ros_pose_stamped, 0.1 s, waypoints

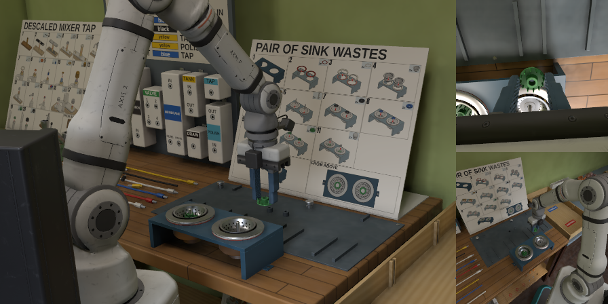R 426 -229 119, 1 -1 -100, -40 -92 0, 35. Camera -828 -525 618, 92 27 -29, 27 -96 -5
pose: {position: {x: 0.4265, y: -0.2287, z: 0.1192}, orientation: {x: 0.979, y: -0.202, z: 0.006, w: 0.002}}
gripper: {position: 0.0350}

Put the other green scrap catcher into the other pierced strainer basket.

pose: {position: {x: 0.3749, y: -0.1934, z: 0.1152}, orientation: {x: 0.978, y: -0.208, z: 0.002, w: 0.001}}
gripper: {position: 0.0295}
